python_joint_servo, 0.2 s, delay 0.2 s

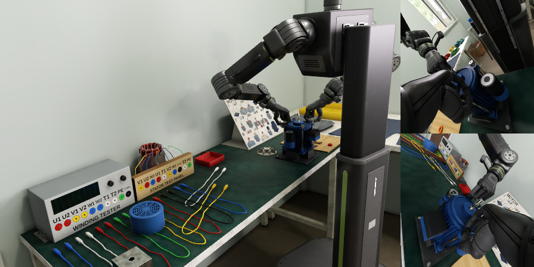R joints 0 62 -70 138 -10 -42 43, 220 -105 169, 6 8 -100, 66 74 10, 3, tips 14 28 90, 15 49 92, 6 37 53, -8 35 48, -18 34 43. L joints 51 33 -92 104 93 -57 -73, 288 14 167, -6 -8 -100, 66 75 -10, 0, tips 15 -32 89, 18 -41 90, 6 -38 52, -9 -36 47, -18 -35 43. Torso joints 870. Base. Camera -778 1151 627, 81 -50 -29, -55 -83 -8
right.servo_j([-0.005, 1.091, -1.217, 2.410, -0.178, -0.734, 0.758])
right.gripper.move(0.003)
right.move_thumb(0.014, 0.028, 0.090)
right.move_index(0.015, 0.049, 0.092)
right.move_middle(0.006, 0.037, 0.053)
right.move_ring(-0.008, 0.035, 0.048)
right.move_little(-0.018, 0.034, 0.043)
left.servo_j([0.889, 0.581, -1.601, 1.816, 1.630, -0.995, -1.267])
left.gripper.move(0.000)
left.move_thumb(0.015, -0.032, 0.089)
left.move_index(0.018, -0.041, 0.090)
left.move_middle(0.006, -0.038, 0.052)
left.move_ring(-0.009, -0.036, 0.047)
left.move_little(-0.018, -0.035, 0.043)
torso.move(0.870)
base.move(0.000, 0.000, 0.000)

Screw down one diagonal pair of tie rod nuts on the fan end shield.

right.servo_j([-0.056, 1.080, -1.185, 2.412, -0.250, -0.760, 0.826])
right.gripper.move(0.000)
right.move_thumb(0.016, 0.039, 0.085)
right.move_index(0.017, 0.038, 0.085)
right.move_ring(-0.008, 0.035, 0.047)
left.servo_j([0.900, 0.546, -1.599, 1.780, 1.661, -1.029, -1.316])
left.move_thumb(0.016, -0.044, 0.083)
left.move_index(0.019, -0.032, 0.084)
base.move(0.000, 0.000, -0.001)
